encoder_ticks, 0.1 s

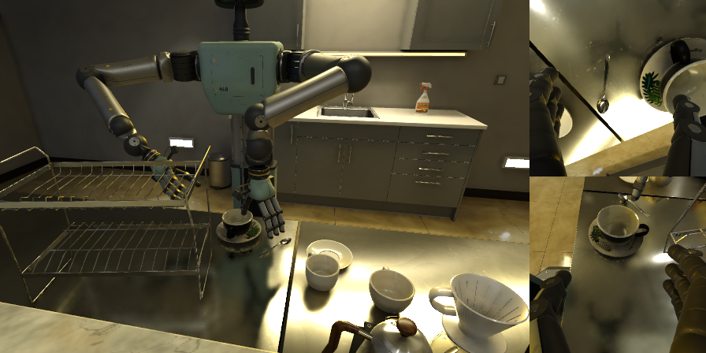R joints 82 67 -119 121 -17 13 131, 412 -108 1030, 8 80 -60, 99 2 16, 111, tips 0 -65 145, 23 64 147, 0 64 147, -23 64 147. L joints 93 32 -112 101 -69 -2 -149, 508 159 995, 1 0 -100, -61 -80 -1, 126, tips 0 76 145, 23 -74 147, 0 -74 147, -23 -74 146. Torso joints 890. Camera 1247 319 1477, -90 -17 -41, -19 98 0
2983,2807,697,3424,1855,2194,3534,111,0,-65,145,23,64,147,0,64,147,-23,64,147,3104,2409,770,3198,1266,2021,355,126,0,76,145,23,-74,147,0,-74,147,-23,-74,146,890

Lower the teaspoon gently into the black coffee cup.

2983,2807,697,3424,1854,2194,3534,111,0,-65,145,23,64,147,0,64,147,-23,64,147,3110,2418,758,3178,1276,2030,269,126,0,75,145,23,-74,147,0,-74,147,-23,-74,147,890
